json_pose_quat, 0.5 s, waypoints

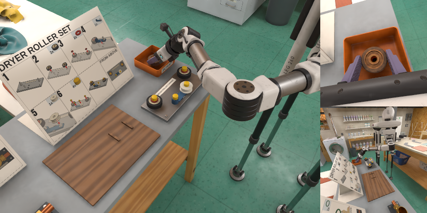R 463 -581 36, 13 -68 -72, -98 -20 1, 56. Base. Camera 1085 114 763, -46 -49 -74, -73 68 1
{"arm": {"position": [0.463, -0.581, 0.036], "rotation": [0.239, 0.719, -0.586, 0.286], "gripper": 0.056}, "base": [0.000, 0.000, 0.000]}

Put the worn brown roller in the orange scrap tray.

{"arm": {"position": [0.464, -0.581, 0.025], "rotation": [0.240, 0.719, -0.585, 0.286], "gripper": 0.071}}
